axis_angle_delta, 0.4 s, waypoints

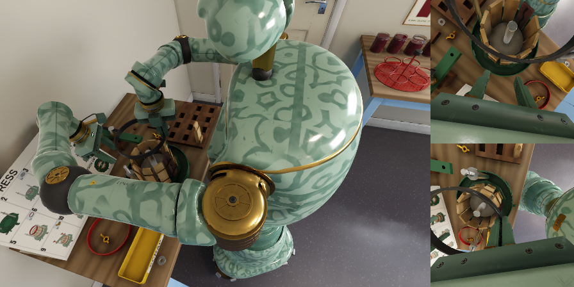R 342 -24 1083, 0 0 -100, -93 -37 0, 3. L 520 58 1018, -31 -15 -94, -44 90 0, 50. Base. Camera 25 366 1628, 21 -56 -80, -96 -27 -6

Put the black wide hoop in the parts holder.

right position: -0.9 -7.2 3.6; rotation: 0.93 -0.36 0.04 0.1; gripper: 0.0
left position: -1.4 -0.3 -0.1; rotation: 0.05 -0.17 -0.98 9.0; gripper: 2.9
base: 0.0 0.0 0.0
